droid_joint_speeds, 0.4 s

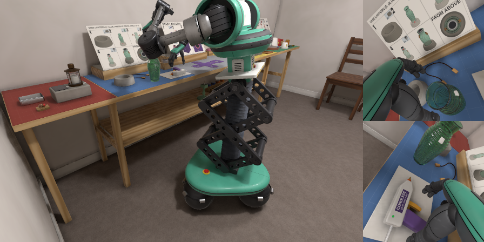R joints 33 57 -25 107 82 -71 -36, 485 -234 823, -1 -1 -100, 46 89 -2, 92, tips 15 -6 124, 24 101 125, 6 101 125, -10 40 66, -21 39 60. L joints 78 17 -56 103 37 -102 56, 539 -13 986, 0 0 -100, -100 10 0, 85, tips 15 3 124, 24 -97 126, 6 -97 125, -10 -40 66, -21 -39 60. Torso joints 204. Base. Camera -217 1035 1151, 41 -77 -49, -88 -47 0

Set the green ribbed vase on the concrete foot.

[0.00, 0.00, 0.00, 0.00, 0.00, 0.00, 0.00, 0.04, 0.000, 0.000, 0.000, 0.000, 0.000, 0.000, 0.000, 0.000, 0.000, 0.000, 0.000, 0.000, 0.000, 0.000, 0.000, -0.13, 0.05, -0.06, 0.04, -0.09, 0.13, 0.04, 0.18, 0.000, -0.013, 0.003, 0.000, 0.002, 0.000, 0.000, 0.006, 0.000, 0.000, 0.000, 0.000, 0.000, 0.000, 0.000, 0.000, 0.000, 0.000, 0.000]
